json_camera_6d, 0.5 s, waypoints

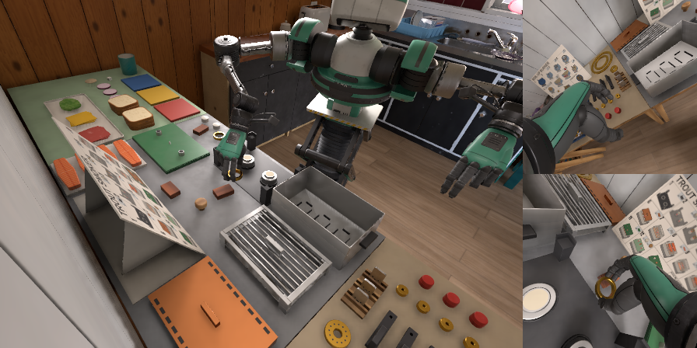R -85 -4 889, -7 76 64, -37 58 -73, 42, tips 15 17 125, 24 74 125, 6 74 125, -10 41 57, -21 41 52. L 453 22 644, -7 76 65, 72 -41 55, 64, tips 15 -7 125, 24 -86 126, 6 -86 125, -10 -40 66, -22 -39 59. Base. Camera 638, 7 -76 -65
{"right": {"position": [-0.085, -0.004, 0.889], "rotation": [0.928, 0.284, -0.240, -0.366, 0.580, -0.728], "gripper": 0.042, "thumb": [0.015, 0.017, 0.125], "index": [0.024, 0.074, 0.125], "middle": [0.006, 0.074, 0.125], "ring": [-0.010, 0.041, 0.057], "little": [-0.021, 0.041, 0.052]}, "left": {"position": [0.453, 0.022, 0.644], "rotation": [-0.686, -0.506, 0.522, 0.724, -0.412, 0.553], "gripper": 0.064, "thumb": [0.015, -0.007, 0.125], "index": [0.024, -0.086, 0.126], "middle": [0.006, -0.086, 0.125], "ring": [-0.010, -0.040, 0.066], "little": [-0.022, -0.039, 0.059]}, "base": [0.000, 0.000, 0.000]}

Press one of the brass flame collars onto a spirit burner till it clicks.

{"right": {"position": [0.019, -0.024, 0.907], "rotation": [0.929, 0.282, -0.240, -0.365, 0.585, -0.725], "gripper": 0.027, "thumb": [0.017, 0.042, 0.119], "index": [0.022, 0.062, 0.122], "middle": [0.006, 0.061, 0.121], "ring": [-0.010, 0.042, 0.056], "little": [-0.022, 0.042, 0.051]}, "left": {"position": [0.454, 0.021, 0.644], "rotation": [-0.688, -0.506, 0.520, 0.723, -0.412, 0.555], "gripper": 0.065, "thumb": [0.015, -0.006, 0.124], "index": [0.024, -0.086, 0.126], "middle": [0.006, -0.086, 0.125], "ring": [-0.010, -0.040, 0.065], "little": [-0.021, -0.039, 0.059]}, "base": [0.000, 0.000, 0.000]}
